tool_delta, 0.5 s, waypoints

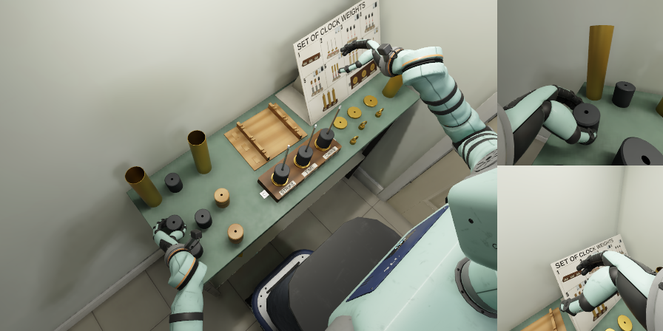R 263 544 594, -74 65 19, 25 0 97, 58, tips 12 4 104, 20 75 106, 5 75 105. L -197 821 226, 12 71 70, 99 0 -17, 38, tips 12 -13 104, 20 -64 106, 5 -64 105. Base. Camera 866, 2 89 46, 100 -2 0

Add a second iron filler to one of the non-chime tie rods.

R500500500500500500501t500499500i500500499m500500500 L507501493500500500485t503467490i498519495m499518494 B500500500
